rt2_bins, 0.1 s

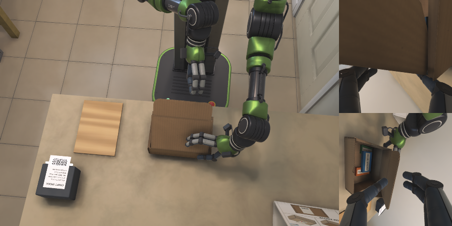R 488 17 258, 86 11 -49, 45 30 84, 32, tips 0 -25 146, 12 24 146, -12 24 147. L 642 46 106, 9 -88 -47, 29 48 -83, 79, tips 0 49 145, 12 -47 146, -12 -47 146. Base. Camera 947 14 1193, -37 -7 -93, -13 99 -2

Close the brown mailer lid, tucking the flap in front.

0 131 133 133 138 134 124 191 128 128 128 128 128 128 128 128 128 128 128 128 128 128 128 96 128 128 128 128 128 128 128 128 128 128 128 128
